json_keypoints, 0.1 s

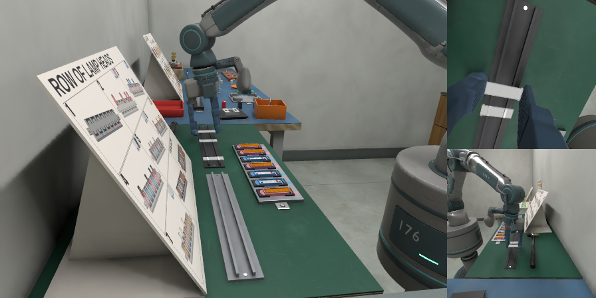R 437 -472 34, -18 6 -98, -95 26 19, 48. Base. Camera 783 357 310, -39 -85 -35, -91 40 2
{"arm": {"points": [459.2, -478.4, 151.4, 469.5, -480.8, 27.0, 404.8, -462.8, 40.1]}, "base": [0.0, 0.0, 0.000]}

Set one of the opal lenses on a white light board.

{"arm": {"points": [458.7, -474.7, 163.7, 468.0, -476.8, 39.6, 405.3, -459.3, 52.3]}, "base": [0.0, -0.2, 0.000]}
